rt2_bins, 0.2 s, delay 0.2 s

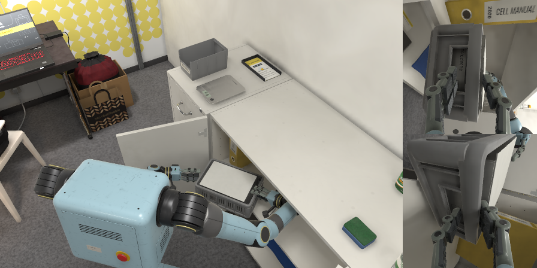R 529 -404 578, 45 77 -45, 6 47 88, 30. L 576 -96 577, 33 -93 -18, -3 -20 98, 44. Camera -480 -465 1987, 67 22 -71, 26 -96 -4

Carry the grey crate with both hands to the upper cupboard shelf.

0 113 107 128 127 128 107 254 108 149 128 128 128 128 148
